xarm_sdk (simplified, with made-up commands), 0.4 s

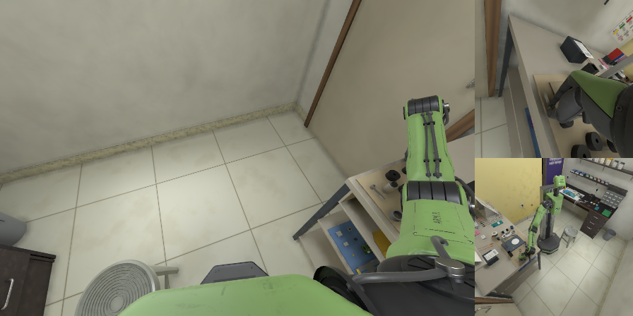R 434 -654 27, 0 0 -100, -53 -85 0, 1, tips 15 35 124, 16 59 125, 6 44 72, -10 40 63. Base. Camera 122 -8 574, 57 -6 -82, -11 -99 0
arm.set_servo_cartesian([433.7, -654.3, 26.8, -179.9, -0.1, -31.8])
arm.set_gripper_position(11)
arm.move_thumb(15.1, 35.0, 123.8)
arm.move_index(15.8, 58.7, 124.9)
arm.move_middle(5.9, 43.8, 72.1)
arm.move_ring(-9.8, 40.2, 62.9)
base.move(0.0, 0.0, 0.0)

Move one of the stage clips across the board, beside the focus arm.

arm.set_servo_cartesian([434.8, -653.8, 31.6, -179.9, -0.1, -31.8])
arm.set_gripper_position(0)
arm.move_thumb(15.1, 38.0, 122.8)
arm.move_index(16.0, 54.8, 123.5)
arm.move_middle(5.9, 43.8, 68.2)
arm.move_ring(-9.8, 41.3, 60.2)
